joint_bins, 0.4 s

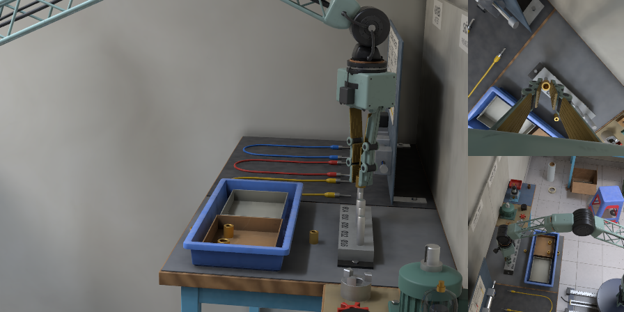R joints -4 61 55 0 64 -30, 1061 73 119, 0 0 -100, 56 -83 0, 22. Torso joints 162. Camera 974 -1686 609, -11 96 -25, 99 12 1

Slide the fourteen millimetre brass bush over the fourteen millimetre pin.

128 132 131 128 122 128 0 128
